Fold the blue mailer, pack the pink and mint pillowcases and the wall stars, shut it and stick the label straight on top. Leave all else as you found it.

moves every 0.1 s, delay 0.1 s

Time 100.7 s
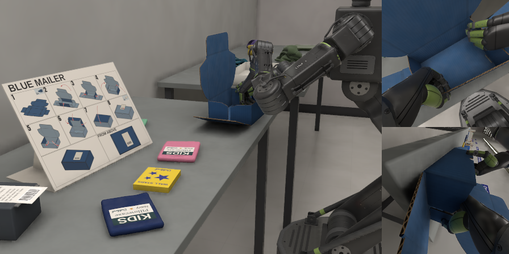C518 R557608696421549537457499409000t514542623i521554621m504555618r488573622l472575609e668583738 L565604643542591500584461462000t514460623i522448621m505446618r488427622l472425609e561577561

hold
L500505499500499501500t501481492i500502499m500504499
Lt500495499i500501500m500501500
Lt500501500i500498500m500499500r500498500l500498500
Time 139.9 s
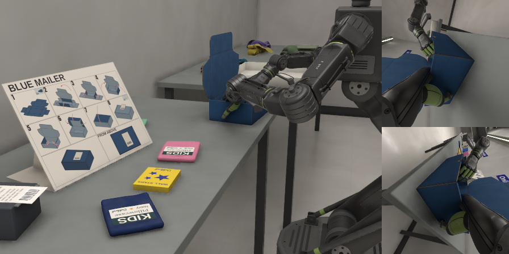C518 R563614695446582521457495410008t518538623i521559623m504562623r487564621l472568609e662573745 L533613636453579541450514415004t518462625i522443623m504442622r487435621l473433609e574575531

R497492502496492508500i500497499
R495492503494493508500t499509497
R496498503496496506500e503490505
R498506501t497510496
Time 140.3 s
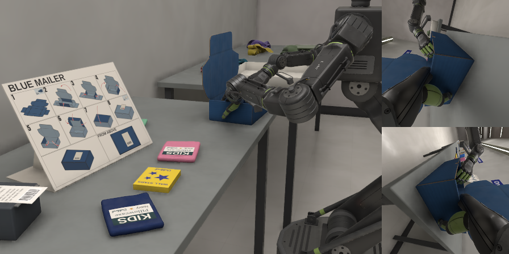C518 R562612695440579513464488407008t520537624i521559623m504562623r487564621l472568609e663569748 L532613636453579541449514415004t518462625i522443623m504443622r487435621l473433609e574575531

R499509500t497510496
R500512500i499497499
R500515501t496511496i499497499
R500517501t496512496
